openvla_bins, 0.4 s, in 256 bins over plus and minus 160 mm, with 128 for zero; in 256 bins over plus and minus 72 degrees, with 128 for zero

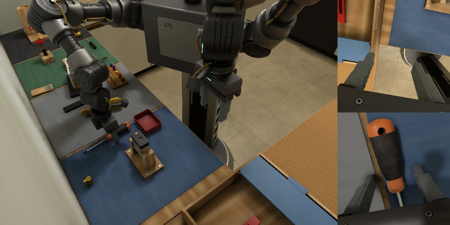R -221 84 996, 9 66 75, 61 55 -56, 60. L 113 -10 652, 4 69 72, -54 -59 60, 59. Base. Camera 1689, -4 -69 -72

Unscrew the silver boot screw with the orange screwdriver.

126 131 129 128 128 128 140 128 128 128 128 128 128 138 128 128 128
